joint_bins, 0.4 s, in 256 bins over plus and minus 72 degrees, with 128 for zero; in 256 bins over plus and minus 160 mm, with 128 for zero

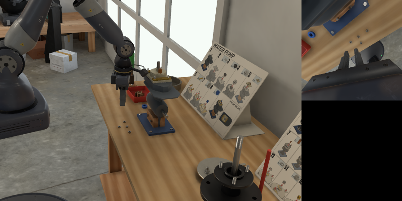R joints 15 40 100 0 41 17, 450 -103 98, -1 0 -100, -52 -86 0, 19. Torso joints 501. Base. Camera -101 -1210 700, 47 77 -43, 86 -51 4

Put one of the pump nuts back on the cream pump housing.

128 143 126 128 115 99 44 128 128 128 128
